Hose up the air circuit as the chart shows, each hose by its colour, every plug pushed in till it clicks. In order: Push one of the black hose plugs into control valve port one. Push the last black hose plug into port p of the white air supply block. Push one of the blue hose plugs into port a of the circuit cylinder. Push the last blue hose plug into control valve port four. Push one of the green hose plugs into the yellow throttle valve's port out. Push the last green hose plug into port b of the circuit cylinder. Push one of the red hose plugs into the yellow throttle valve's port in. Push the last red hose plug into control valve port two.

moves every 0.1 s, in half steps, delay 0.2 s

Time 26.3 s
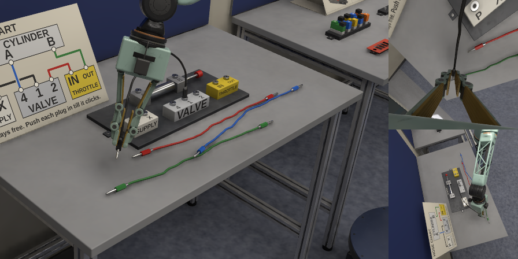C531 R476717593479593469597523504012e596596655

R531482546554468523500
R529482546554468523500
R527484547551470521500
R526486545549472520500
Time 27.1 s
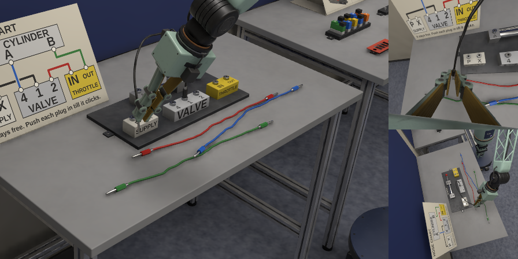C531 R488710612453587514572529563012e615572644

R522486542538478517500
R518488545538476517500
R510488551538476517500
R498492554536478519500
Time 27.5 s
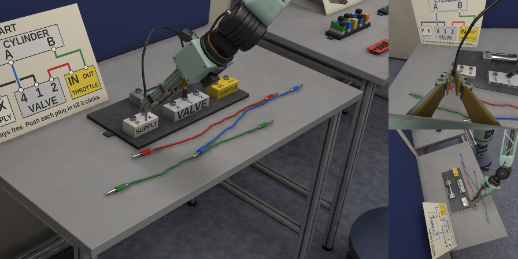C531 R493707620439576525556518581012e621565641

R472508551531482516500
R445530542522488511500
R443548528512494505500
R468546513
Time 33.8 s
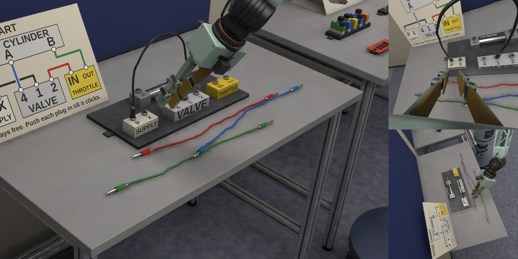C531 R503707626448585512574537557028e625555651

R522496496463520485500
R520500499465520487500
R518502499467518486504
R518502499468518488500
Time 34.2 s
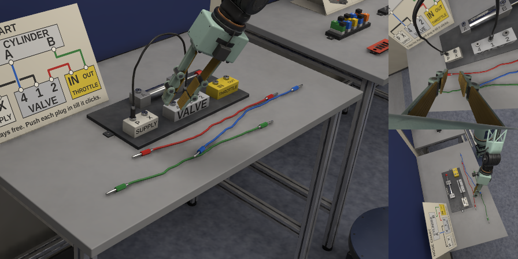C531 R508706625456590497585542533038e626550659

R516504500470516489503
R516504500470516489500
R515504500470516489504
R517506502472516489500
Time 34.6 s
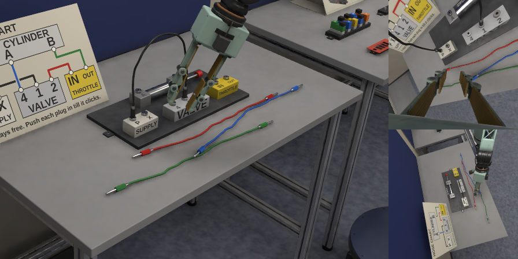C531 R512707625462591484591540513045e626548665

R517506502473516491505
R515506500471516491500
R517508502468516490505
R515510502468518488500
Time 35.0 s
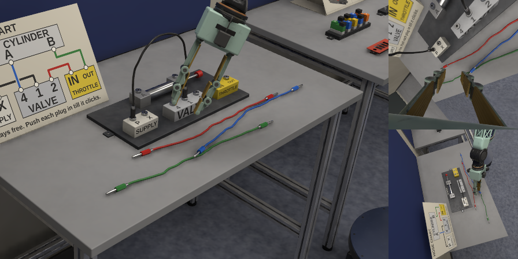C531 R516708625464589472593535494055e625547671

R519512501468518488500
R518514499466520488500
R521518501461522488500
R523524502457524487500
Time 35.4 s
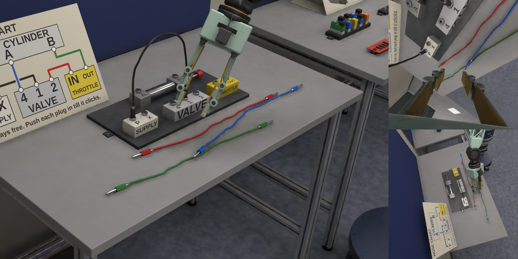C531 R520709625466584458593525475060e623548677

R524532504455526487505
R521534503464520489500
R517536502478510494500
R513526501491504498497
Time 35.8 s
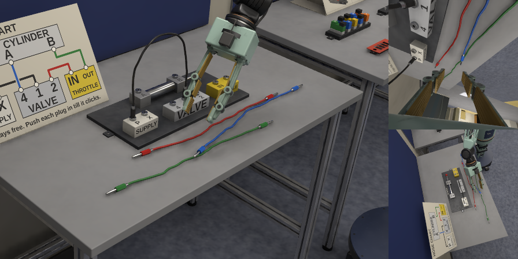C531 R525714625464573443588508454060e618552683

R505514503
hold
hold
hold
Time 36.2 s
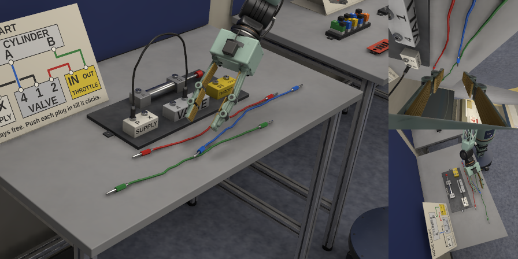C531 R528719625462568438586501448062e614557685

hold
R501502498499498498479
R502510493499496498500
R503522489500494500475
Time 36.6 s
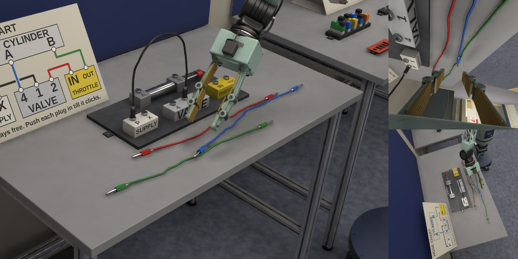C531 R527719626462568438586501449062e614557685

R504538482498490501500
R505548480498486499500
R504552484
R504542491498496501500
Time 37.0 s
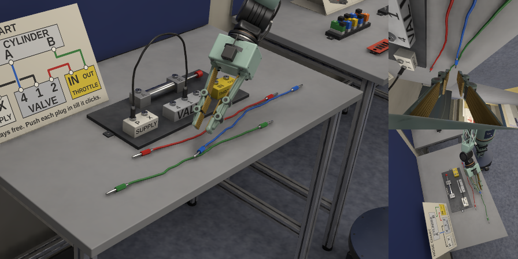C531 R528724623465568436588500453028e611561685

R501532496
R500524500500500500500
R502516499
R500510500
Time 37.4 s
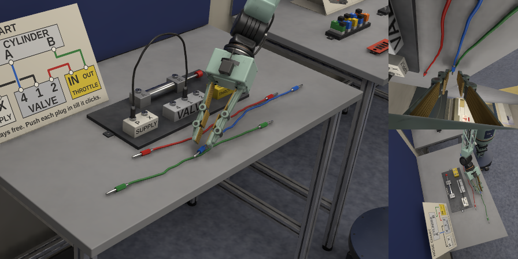C531 R529733621469568434590499457028e605568684

hold
hold
R500498500500500500472
R500500500
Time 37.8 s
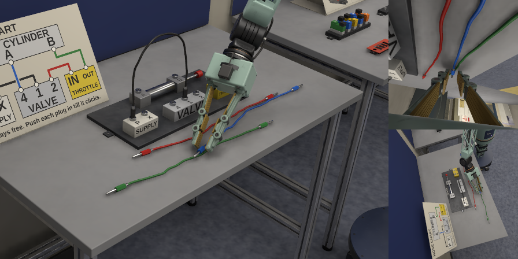C531 R529736621469568434590499457028e604570684

hold
hold
hold
hold
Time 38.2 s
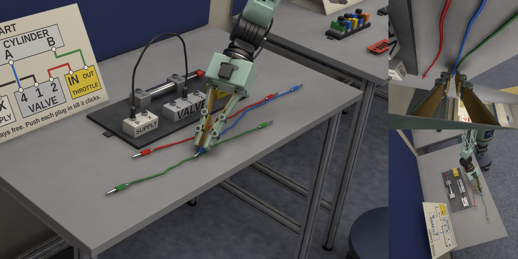C531 R529735621469568434590499457013e604570684

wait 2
R500484500
R499462498502498501500
R504436491517490502500
R505422480532482504500
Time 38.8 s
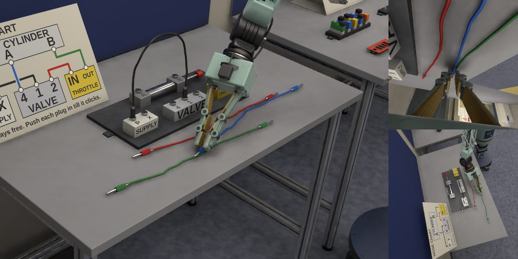C531 R529735621469568434590499457012e604570684

R506428467539480506500
R504446462539482506500
R503466458535482505500
R504474460531484506500
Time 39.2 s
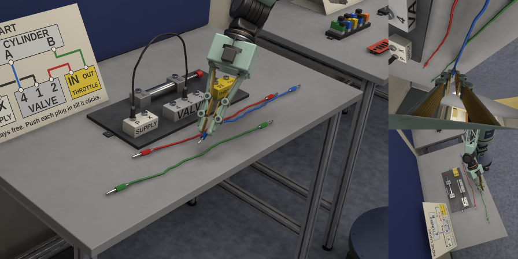C531 R530720617473577442594508467012e615556678

R505480464528486505500
R505484465526486505500
R504486468524486506500
R503488466524488506500
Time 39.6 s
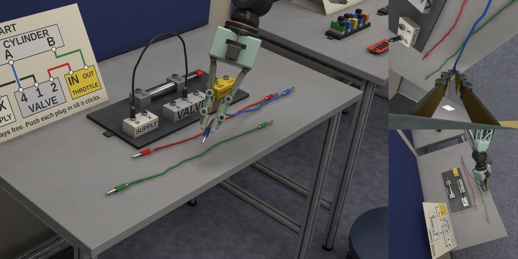C531 R530714609476587457597517481012e623550668

R503488466526488505500
R503488466528486505500
R498486476529484507500
R490486494531484506500
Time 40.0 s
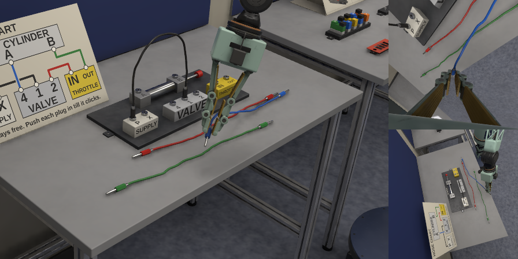C531 R531712602477593471597523494012e628549658

R483484515535482507500
R479488537541478508500
R475494554548476510500
R474500567553474511500
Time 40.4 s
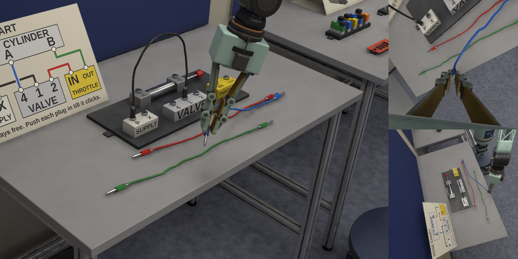C531 R529708601476596487596526512012e630550651

R474502571555472512500
R472500574557472514500
R471500578559470513500
R468500583562470514500
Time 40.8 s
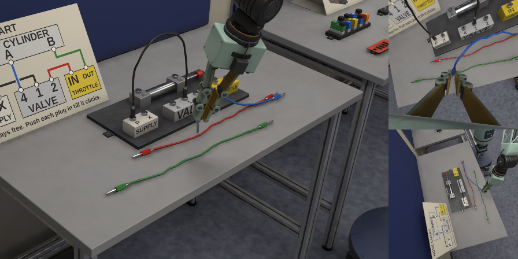C531 R524707613470595513589523538012e630553645

R466502588560472515500
R455502593553474513500
R444502600546478510500
R434504603531488508500
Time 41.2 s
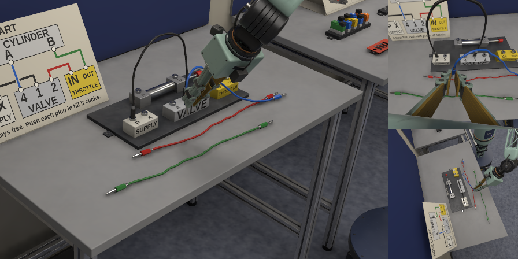C531 R517707630457581539577510563011e628558640

R426508596
R420508594
R417510591
R418514586
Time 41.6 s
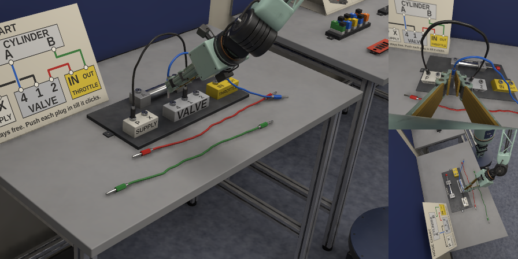C531 R504707650449570551570499572011e621564644

R422520581
R445530558
R471534533
R495524512
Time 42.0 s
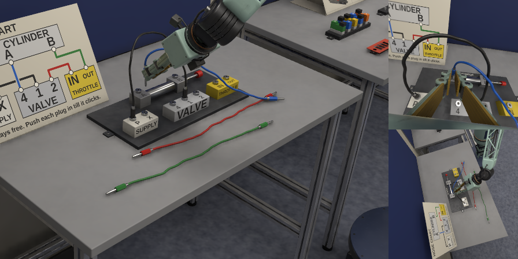C531 R487710667450570551570498571011e611571655

hold
hold
R500500500
hold
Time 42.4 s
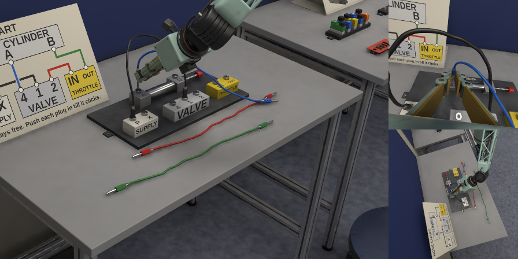C531 R483715671448569551570499572011e607575657

hold
hold
hold
hold
R502502501502498499500
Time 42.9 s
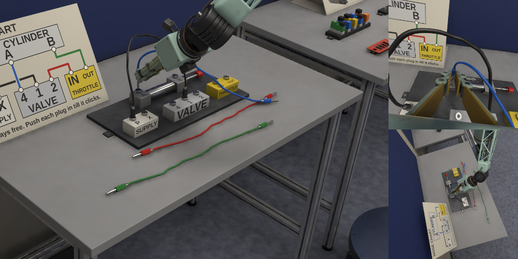C531 R483715671449569551570499572011e607575657

R503504503509496502500
R501506504509496504500
R500508500
R500510500
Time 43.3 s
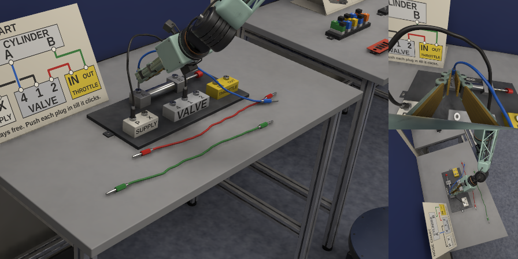C531 R484715672447567552568497573011e607575656

R500512500
R500512500
R500512500
R500512500
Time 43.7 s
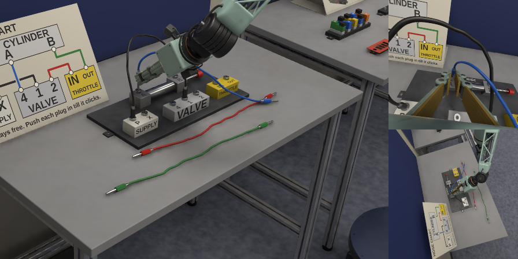C531 R484717672447566553568496573011e606577655

R500514500
R500512500
R500516500
R500518500
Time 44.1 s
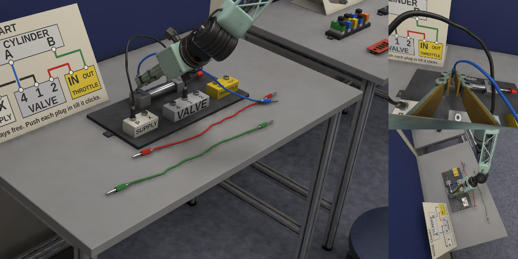C531 R484719672446565553568497573011e606578655

R501518502
R499518502
R499520502
R499522502499500496500
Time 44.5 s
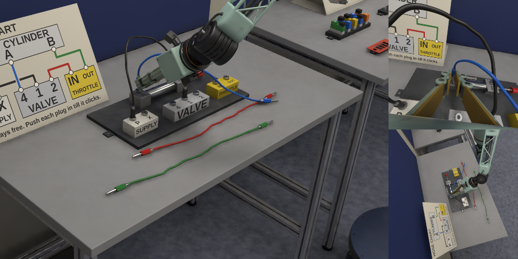C531 R484721672446565553568497573011e605580654

R498500501499500498500
R499498502
hold
hold
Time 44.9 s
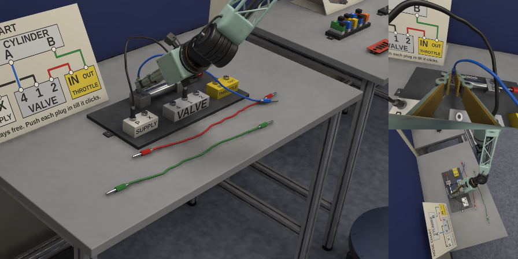C531 R484722671447565554568496573011e605580654

hold
hold
R497498503
R497502505
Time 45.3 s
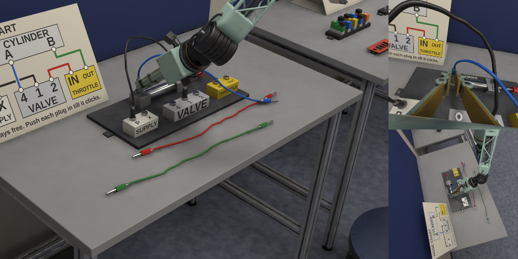C531 R484722671447566553568496573011e605580654

R497506505
R497512505499500498500
R497516505
R497520505
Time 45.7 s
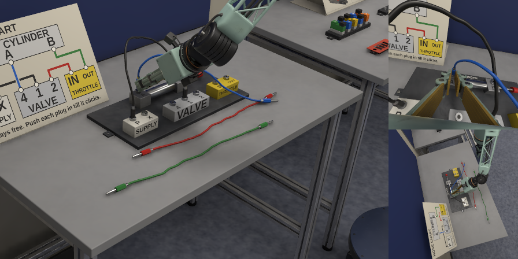C531 R484722672446565553568496573011e605580654

R497524505
R497526505
R497526505
hold
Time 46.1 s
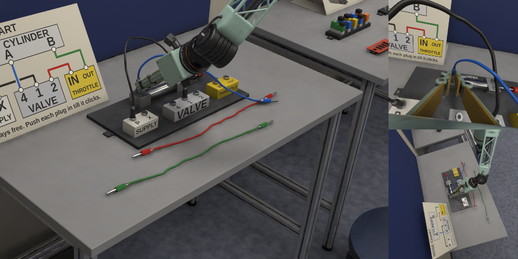C531 R484723671446565554568496573011e604581654

R497516505
R497510505
R497508505
hold
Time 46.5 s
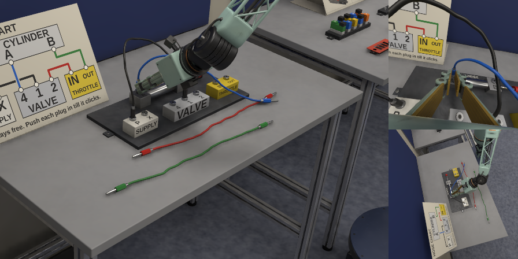C531 R484724671446565554568496573011e604582653

hold
R497500505
R497494503500500500517
hold
hold
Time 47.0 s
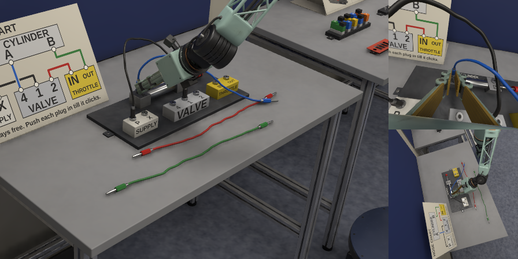C531 R484724671446566553568496573011e604581654

hold
hold
hold
hold
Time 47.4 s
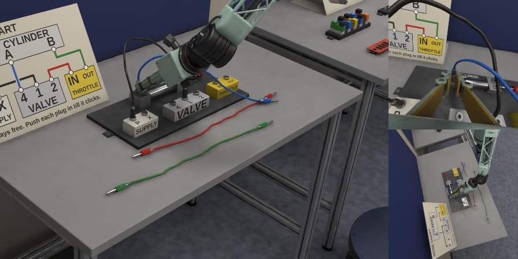C531 R484724671447566553568496573011e604581654

R500500500
R501498498
R510490491
R520478480
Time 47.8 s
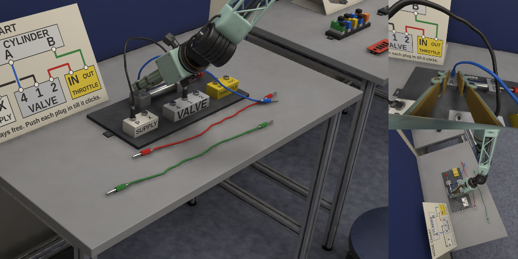C531 R484723672446566553568496573028e604581654

R540462462499498496500
R556450448497496490500
R569448434495492481500
R573454426492488469500
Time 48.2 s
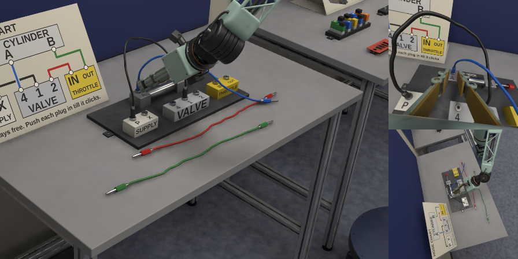C531 R489718666446566552567496574028e608576652

R573464431490486463500
R572468435487484460500
R573474447487484458500
R577474463487484458500
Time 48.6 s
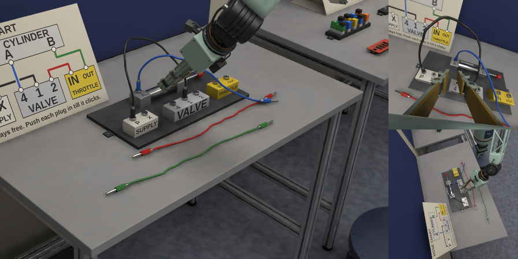C531 R504709652455578544557488581028e619563650

R580480489487484458500
R580482514486484456504
R574486538484482457500
R570492552484482455510
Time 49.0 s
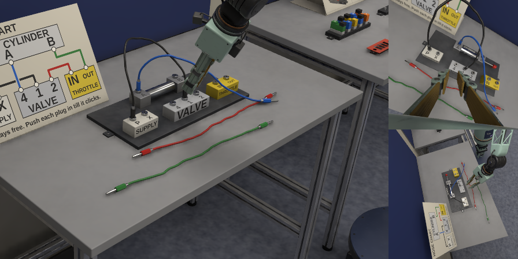C531 R520704646473590533543481588028e626553653

R567494565485482452500
R569496573484480448511
R575498579483478445500
R579500585483476445513
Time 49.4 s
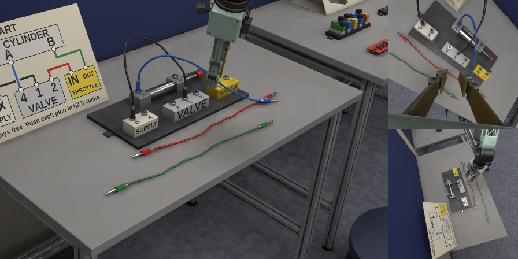C531 R535702657496597522523479595041e627547665

R577506585485478444500
R579512586485478446503
R579524586487480450500
R576534583489480453500
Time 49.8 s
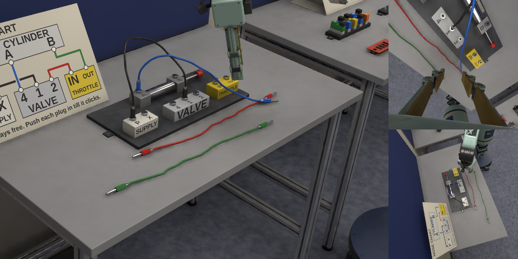C531 R551702674528595513500486599062e621549679

R569548573491482457500
R556560562493486465500
R539556543498492476500
R523540523501496487500
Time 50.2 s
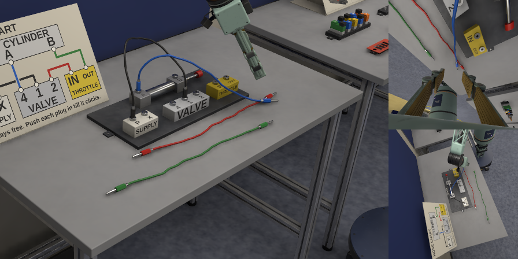C531 R566710690552585510484498599062e612558689

R508520508
hold
hold
R500500500
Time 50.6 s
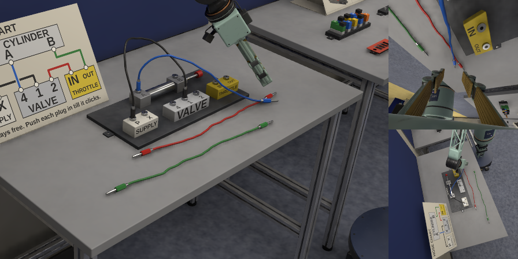C531 R571717694559580511481500598062e605566692

R500504500500498500484
R504512501501494498500
R510524499503488495463
R518540499504478491500
